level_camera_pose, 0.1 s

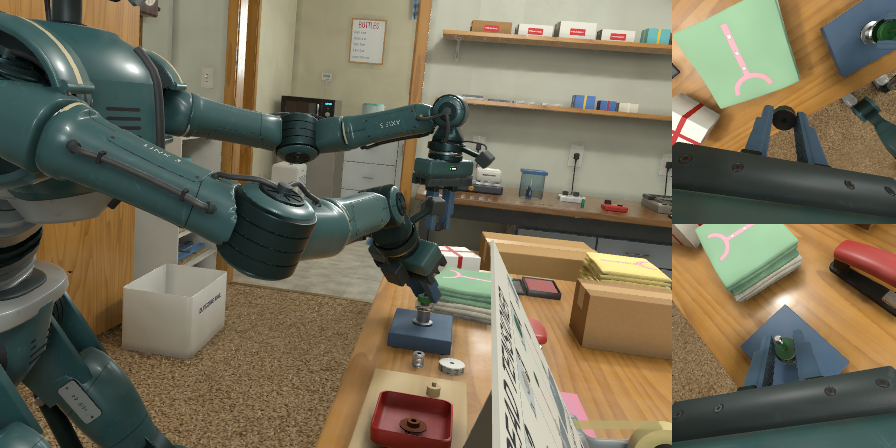R 176 299 995, 48 73 49, 71 1 -71, 22. L 211 211 1162, 0 100 0, -83 0 -55, 26. Base. Camera 380, 2 19 98, 100 -9 0
R544575499548573549571501429022 L553553540500600500417500445026 B500500500

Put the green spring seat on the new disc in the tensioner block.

R544575499548573549571500429044 L553553540500600500417500445012
